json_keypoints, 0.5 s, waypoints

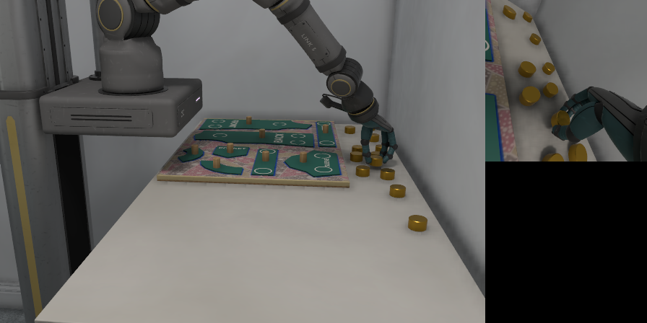R 592 53 25, 0 0 -100, 86 51 0, 24, tips 13 22 104, 18 58 105, 3 58 105. Base. Camera 423 -1047 365, -11 94 -31, 99 12 0
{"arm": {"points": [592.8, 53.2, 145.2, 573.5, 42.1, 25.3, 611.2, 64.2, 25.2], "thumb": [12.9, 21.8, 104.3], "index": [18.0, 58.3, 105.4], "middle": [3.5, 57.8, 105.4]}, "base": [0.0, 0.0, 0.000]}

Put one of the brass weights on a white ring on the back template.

{"arm": {"points": [593.1, 53.1, 165.2, 580.2, 45.8, 45.3, 604.9, 60.4, 45.2], "thumb": [13.7, 34.0, 101.4], "index": [17.0, 50.2, 103.3], "middle": [3.5, 52.7, 103.4]}, "base": [-0.1, 0.0, 0.000]}
